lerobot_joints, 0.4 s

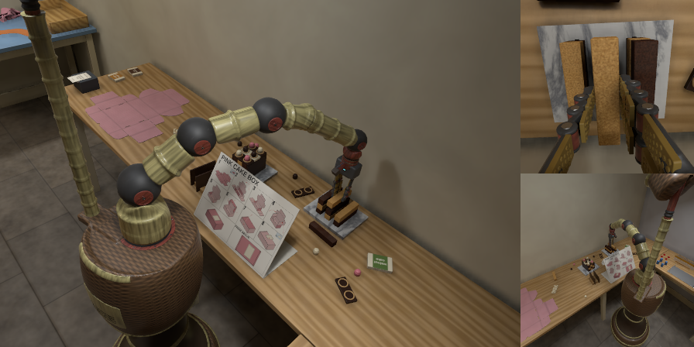R joints 33 53 18 49 0 59 -19, 689 -426 127, -1 0 -100, 24 97 0, 28. Torso joints 312. Base. Camera -511 -721 1222, 66 38 -65, 54 -84 7
{"j1.pos": 32.9, "j2.pos": 53.4, "j3.pos": 18.3, "j4.pos": 49.3, "j5.pos": 0.0, "j6.pos": 59.1, "j7.pos": -19.2, "grip.pos": 21, "t1.pos": 311.6, "forward.pos": 0.0, "left.pos": 0.0, "turn_left.pos": 0.0}

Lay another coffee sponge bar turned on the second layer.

{"j1.pos": 32.8, "j2.pos": 55.7, "j3.pos": 18.3, "j4.pos": 47.9, "j5.pos": 0.1, "j6.pos": 57.9, "j7.pos": -19.1, "grip.pos": 24, "t1.pos": 311.7, "forward.pos": -0.1, "left.pos": -0.2, "turn_left.pos": 0.0}
